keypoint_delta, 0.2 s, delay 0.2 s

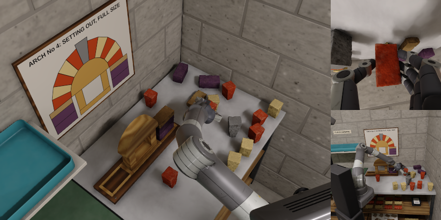R 204 1255 1032, 31 67 68, -84 -13 52, 47, tips 0 -36 175, 30 34 177, 0 34 178, -30 34 178. Base. Camera 1376, 0 77 64, 100 1 0

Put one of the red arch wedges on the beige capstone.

R496489500481507503506510487t500522494i500490498m500489498r500488498 B500500500
